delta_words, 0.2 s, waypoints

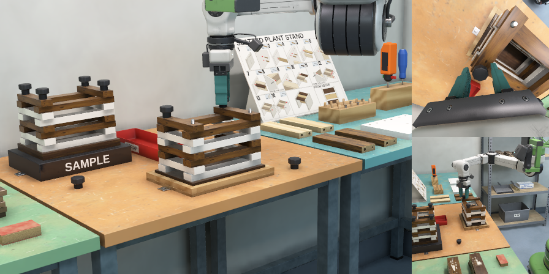R 33 303 1672, 0 100 0, -14 0 -99, 44. Base. Camera 1280, -1 23 97, 100 3 0

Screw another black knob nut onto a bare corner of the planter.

R up 6 near 1 tipaway 0 close 1 B500500500
